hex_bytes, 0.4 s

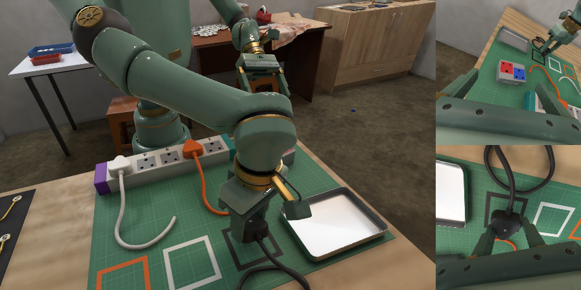R 34 379 274, -7 100 1, -73 -5 -68, 50. L 120 288 620, 22 56 -80, -90 -20 -38, 110. Camera 1218, -3 59 81, 100 6 0

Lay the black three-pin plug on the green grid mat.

8027FB866800800800A22800800800800800800000
